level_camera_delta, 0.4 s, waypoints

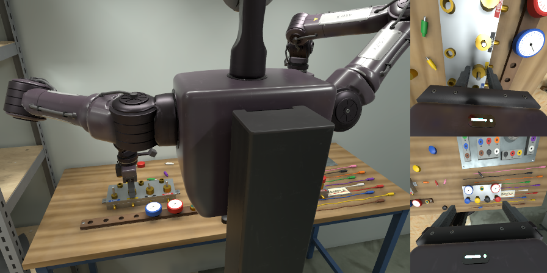R 319 329 972, 0 100 0, 98 0 21, 110. L -263 619 850, 0 100 0, 25 0 -97, 39. Base. Camera 673, 0 42 91, 100 -1 0

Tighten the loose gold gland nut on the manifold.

R500500500500500500500 L500500500500395500500 B500500500
